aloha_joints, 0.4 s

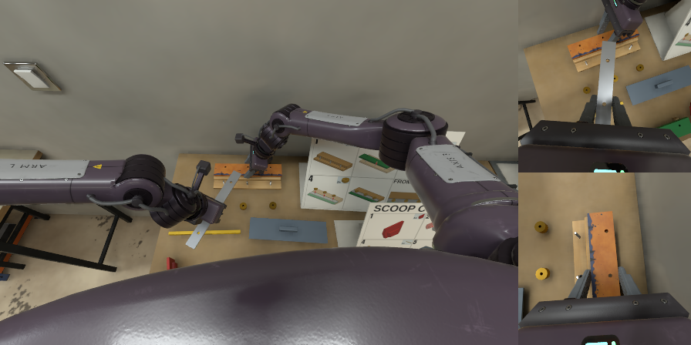R joints 64 22 -96 64 -46 2 -133, 543 -27 883, 7 41 -91, 99 -15 0, 50. L joints 85 45 -117 130 -47 -38 -54, 369 79 1003, 34 -24 -91, -57 -82 0, 27. Torso joints 891. Base. Head -8 60. Camera 123 -9 1585, 49 -7 -87, -14 -99 0
[1.489, 0.785, -2.036, 2.266, -0.812, -0.665, -0.951, 0.25, 1.118, 0.378, -1.674, 1.111, -0.811, 0.035, -2.327, 0.45, 0.891, 0.000, 0.000, 0.000, -0.142, 1.048]

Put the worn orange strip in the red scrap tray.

[1.489, 0.785, -2.036, 2.268, -0.812, -0.666, -0.950, 0.14, 1.132, 0.393, -1.667, 1.143, -0.827, 0.027, -2.313, 0.33, 0.891, 0.000, 0.000, 0.000, -0.144, 1.047]
